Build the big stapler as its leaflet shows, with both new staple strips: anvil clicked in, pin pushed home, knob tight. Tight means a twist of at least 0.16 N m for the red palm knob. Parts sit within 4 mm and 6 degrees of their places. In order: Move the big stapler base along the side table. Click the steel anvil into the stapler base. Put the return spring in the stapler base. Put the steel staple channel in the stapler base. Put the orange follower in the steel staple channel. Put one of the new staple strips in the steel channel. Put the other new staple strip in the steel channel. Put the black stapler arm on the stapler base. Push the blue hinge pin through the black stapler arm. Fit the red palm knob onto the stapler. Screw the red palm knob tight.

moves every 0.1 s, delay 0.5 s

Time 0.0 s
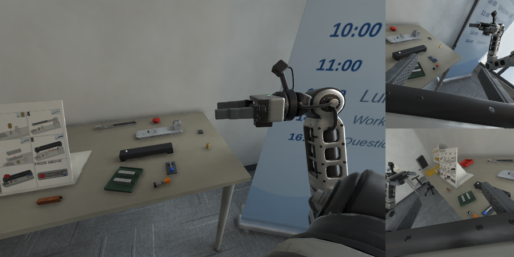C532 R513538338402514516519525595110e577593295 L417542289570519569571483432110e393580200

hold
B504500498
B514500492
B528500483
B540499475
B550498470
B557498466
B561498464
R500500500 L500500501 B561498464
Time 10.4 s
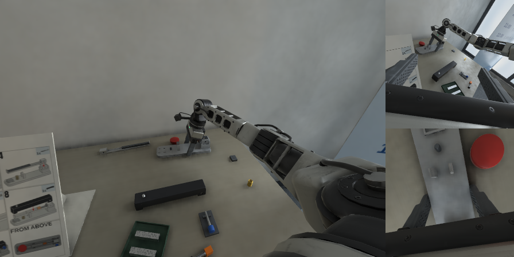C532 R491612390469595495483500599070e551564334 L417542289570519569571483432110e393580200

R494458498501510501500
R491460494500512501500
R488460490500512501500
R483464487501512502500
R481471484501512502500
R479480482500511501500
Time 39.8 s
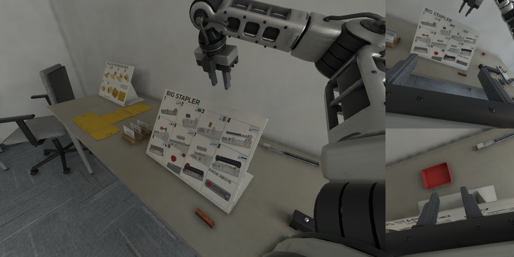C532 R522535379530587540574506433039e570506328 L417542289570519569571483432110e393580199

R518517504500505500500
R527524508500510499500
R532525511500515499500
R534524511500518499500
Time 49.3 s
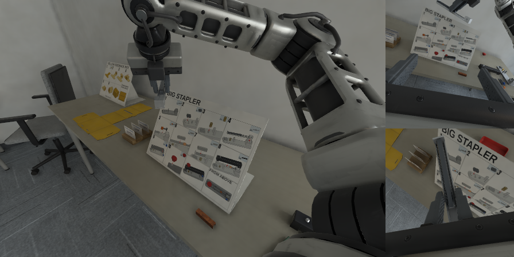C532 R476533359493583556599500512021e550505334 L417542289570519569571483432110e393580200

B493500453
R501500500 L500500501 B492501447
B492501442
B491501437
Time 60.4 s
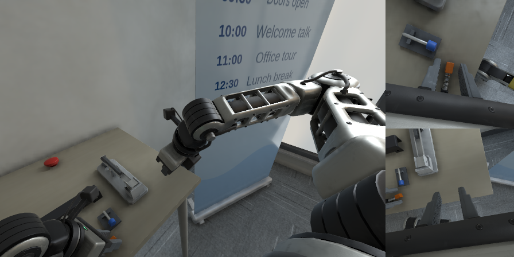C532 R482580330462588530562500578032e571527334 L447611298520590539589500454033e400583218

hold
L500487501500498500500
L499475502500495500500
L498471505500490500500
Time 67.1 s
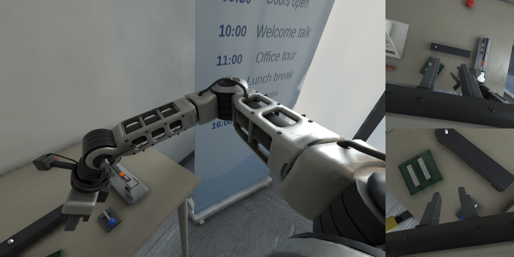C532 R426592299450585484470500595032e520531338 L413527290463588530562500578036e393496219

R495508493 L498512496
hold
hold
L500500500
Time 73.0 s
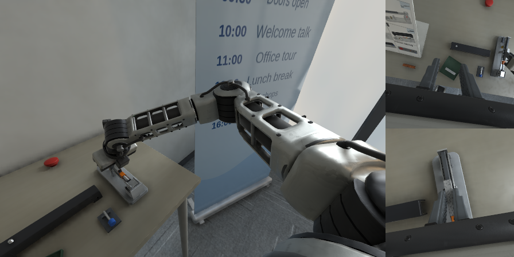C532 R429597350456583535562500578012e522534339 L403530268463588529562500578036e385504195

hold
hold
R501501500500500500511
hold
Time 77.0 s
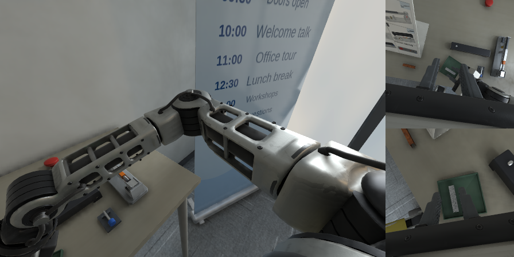C532 R415596272452583472450500586032e498536328 L403530268463588529562500578036e385504195

R500516500
R500510500
hold
hold
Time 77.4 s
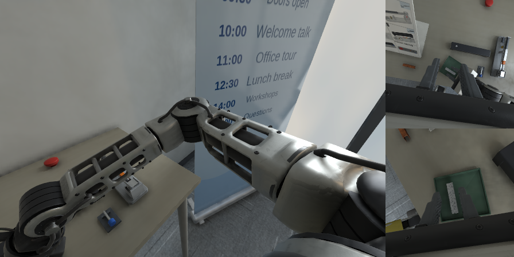C532 R415604272452583472450500586032e498540328 L403530268463588529562500578036e385504195

R500499500500500500475
hold
hold
hold
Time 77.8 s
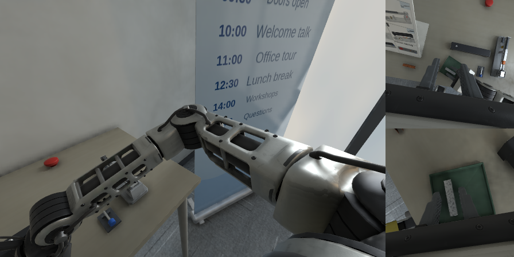C532 R415610272452583472450500586032e498544327 L403530268463588529562500578036e385504195

hold
hold
R500489500
R500477502500502500500
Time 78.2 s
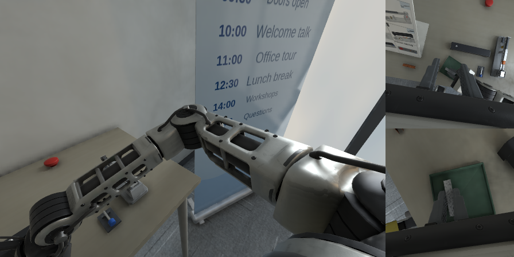C532 R415610272452583472450500586012e498544327 L403530268463588529562500578036e385504195

R500467509500507500500e506477506
R500462517500511500500e508474507
R499463527500515500500e513475508
R499469535500517500500
R499477541500518500500
R500482546500518500500
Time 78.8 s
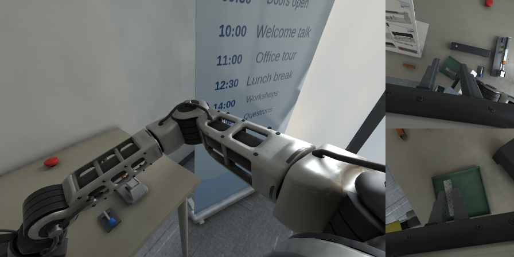C532 R415603273451583473452500588012e498541328 L403530268463588529562500578036e385504195

R500487548500518500500
R500490549500518500500
R500493549500518500500
R501495549500518499500
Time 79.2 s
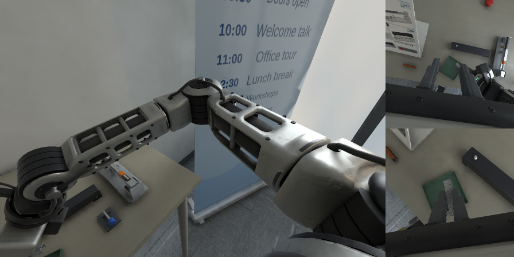C532 R415587285446583485473500596012e503530331 L403530268463588529562500578036e386503195

R501497550500518499500e508496503
R501498550501518500500e505497502
R501500550501518500500e503498501
R501503549500518500500
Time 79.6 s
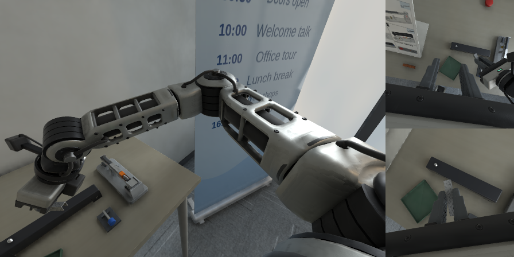C532 R415582306444583500501501600012e511527334 L403530268463588529562500578036e386503195

R501504549500518500500
R502507548501517500500
R502514545501516500500
R502519541500515500500
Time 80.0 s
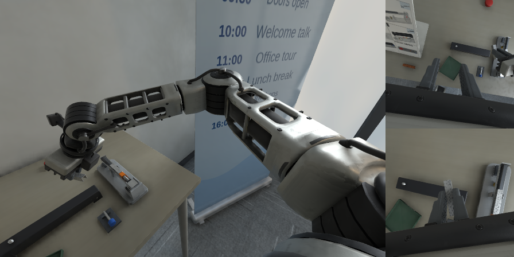C532 R415581328446583515528500596012e514527336 L403530268463588530562500578036e385504195

R501521528500510500500
R500520513501504500500
R500512504
hold
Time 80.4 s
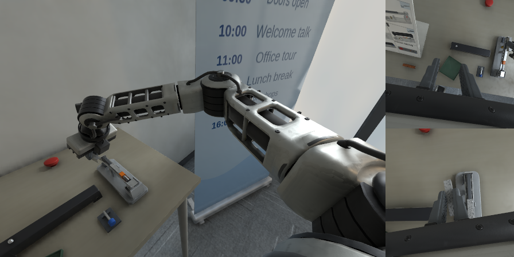C532 R416584349452583529552500586012e514528336 L403530268463588529562500578036e385504195

hold
hold
R500504499
R500508499500501501500
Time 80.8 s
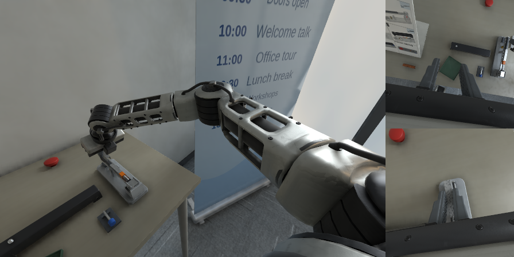C532 R416593360456583534562500579012e511533335 L403530268463588529562500578036e385504195

R500509499
R500507499500500500500
R500505500
R500505500
R501506500
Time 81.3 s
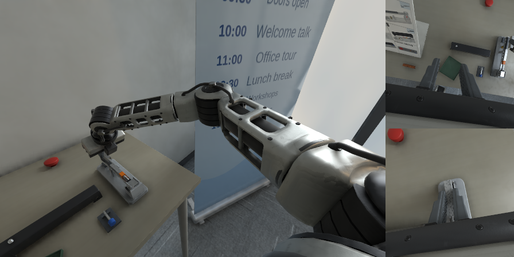C532 R416593360456583535562500579012e511534335 L403530268463588529562500578036e385504195

R500506500
R500506500
R500506499
hold
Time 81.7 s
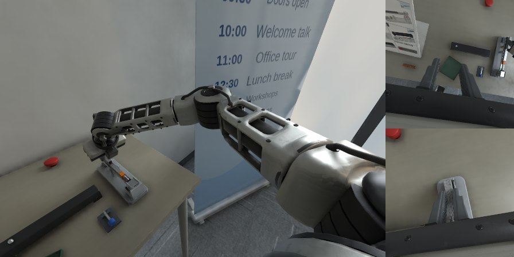C532 R416597359456583535562500578012e511535335 L403530268463588529562500578036e385504195

hold
R500500500500500500511
hold
hold
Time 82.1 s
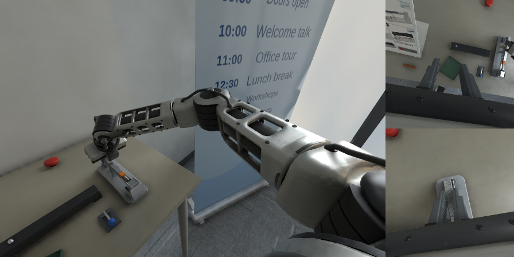C532 R416599359456583535562500578012e510537335 L403530268463588529562500578036e385504195

hold
hold
hold
R500489500500498500503
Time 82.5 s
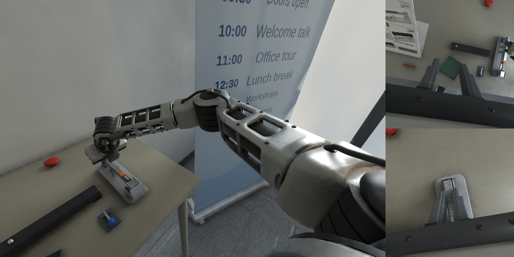C532 R416600359456583535562500578014e510537335 L403530268463588529562500578036e385504195

R499477498500496500508
R498474495500491500500
R496478491500486500504
R494482487500483500500e506490501
R494485484500482500505 Le500500499
R494488483500482500500
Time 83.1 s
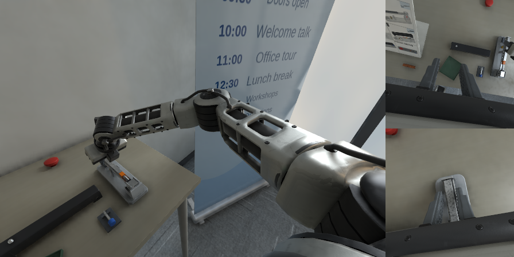C532 R416598359456583534561500579026e511536335 L403530268463588529562500578036e385504195

R493490481499482500504
R493494479499481500500
R492494479500481500505
R493496479500482500500
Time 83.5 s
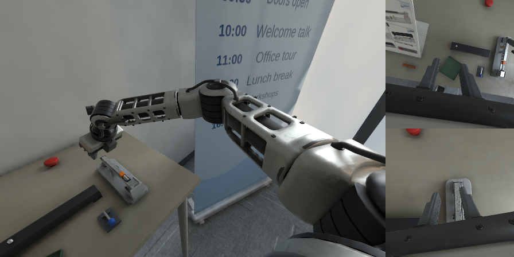C532 R415587355450583526546500589035e513531336 L403530268463588529562500578036e385503195

R493497478500482500504
R494497479500482500500
R494497478500482500504
R493498478500482500500
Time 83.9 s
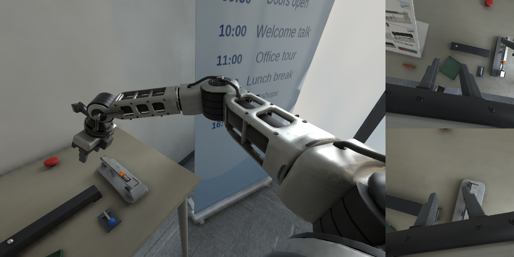C532 R412584347445583510519500598044e514531336 L403530268463588529562500578036e386503195

R493499478500482500500
R494500479500482500500
R494500479500482500500
R494501478500482500500
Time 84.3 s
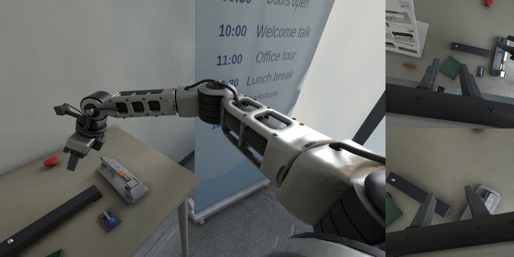C532 R409582338444583495492500600053e511533335 L403530268463588529562500578036e385503195

R494501478500482500500
R495503479500482500500
R495503479500482500500
R495505480500482500500
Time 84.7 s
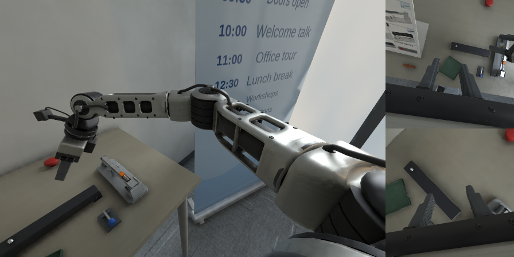C532 R406581328448583480465500594057e507536333 L403530268463588529562500578036e385503195

R496508481500484501500
R497513485500488500500
R497515490500492500500
R498510494500496500500
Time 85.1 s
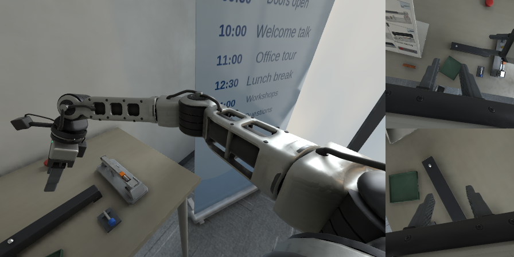C532 R403582318456583465438500579057e498539328 L403530268463588529562500578036e385503195

hold
hold
R500500501500500500500
hold
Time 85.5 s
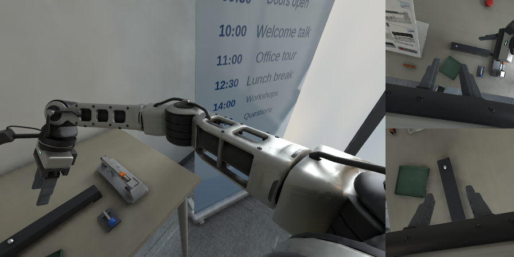C532 R402586311464583457424500565057e493541324 L403530268463588529562500578036e385503195

hold
R500509500
R500519500
R500525500
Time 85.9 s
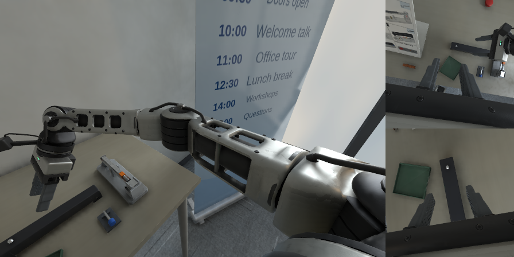C532 R401588310465583456421500562057e492542323 L403530268463588529562500578036e385503195

R500525500
R500522500
R500519500
R500517500
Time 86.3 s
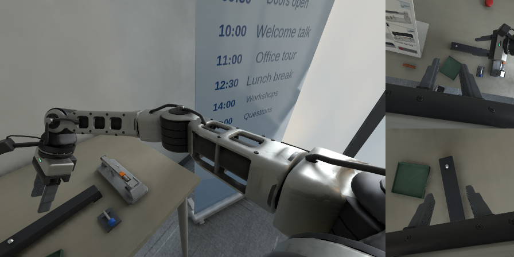C532 R401591310465583456421500562057e492543323 L403530268463588529562500578036e385503195

R500517499
R500516500
R500514500
R500508500
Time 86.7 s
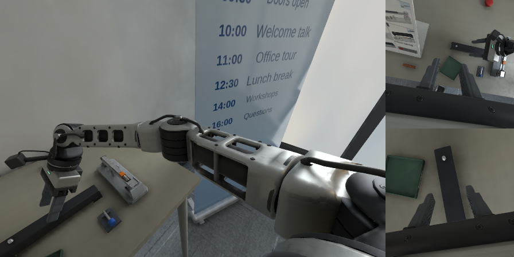C532 R401602310465583456421500562057e491549321 L403530268463588529562500578036e385503195

R500503500
hold
R500500500500500500470
hold
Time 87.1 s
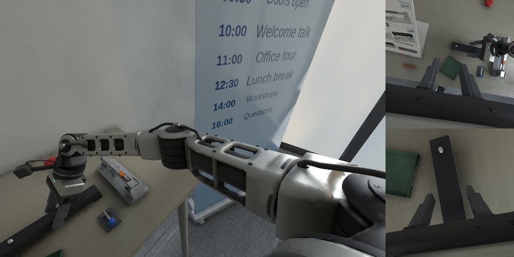C532 R401608309465583456421500562057e490552319 L403530268463588529562500578036e386503195

hold
hold
hold
hold
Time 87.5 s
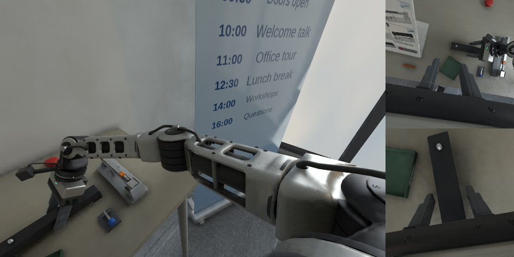C532 R401610310465583456421500562055e490553319 L403530268463588529562500578036e385503195

R500488500500501500500
R500477501500504500500
R501473504500510500500
R502476506500515500500
R503478509500517500500
R505480509499517500500
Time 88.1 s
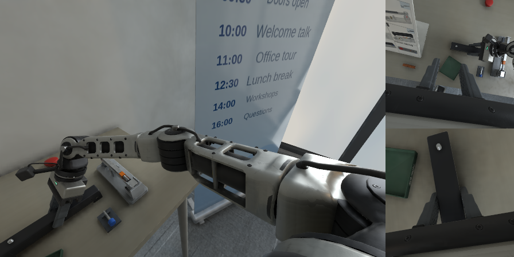C532 R401609309465583456421500562038e490553319 L403530268463588529562500578036e386503195

R507483511499518500500
R508485513500518500500
R509487515500518500500
R510489516500518500500
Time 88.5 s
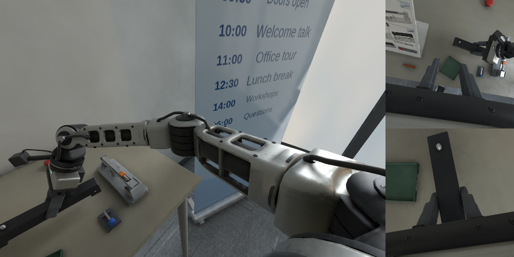C532 R402599311458583463433500574038e495548325 L403530268463588529562500578036e386503195

R512490516500518500500
R512491517500518500500
R512492518500518500500
R513494518499518500500e515486506
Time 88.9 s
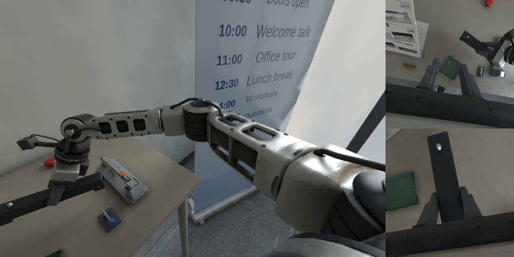C532 R405591317450583475455500589038e503542331 L403530268463588529562500578036e386503195

R513495517499518500500 Le500500500
R513496518500518500500e513489504
R514498518500518499500e512490503
R514495518500518500500e509488502
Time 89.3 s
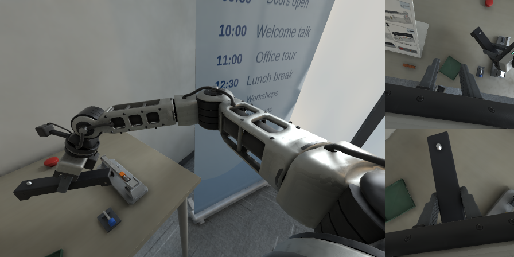C532 R410588324445583490482500598038e511536335 L403530268463588529562500578036e385503195

R515499518500518500500e509493502
R514498518500518500500
R515499518500518500500
R515501518500518500500
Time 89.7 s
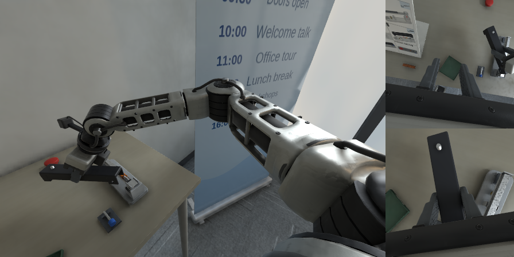C532 R416586333444583506512500599038e518531338 L403531268463588529562500578036e385504195

R515503517500517500500
R514506516500516500500
R511511513500513499500
R508515509500508499500
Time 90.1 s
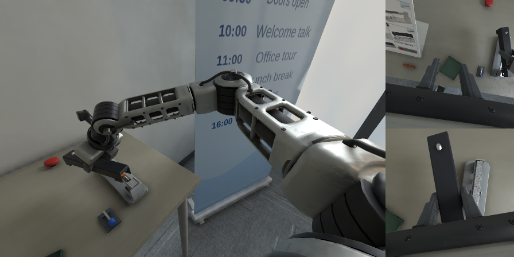C532 R423585341448583521539501592038e522528338 L403530268463588529562500578036e385503195

R504510505500504500500
hold
hold
hold
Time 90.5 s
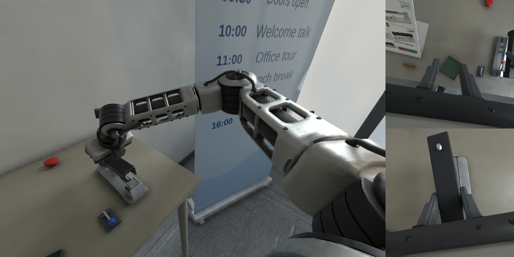C532 R428587347454583532558501582038e524528339 L403530268463588529562500578036e385503195

R500504500
R500509500
R500511500501500500500
R499509500
R500508499
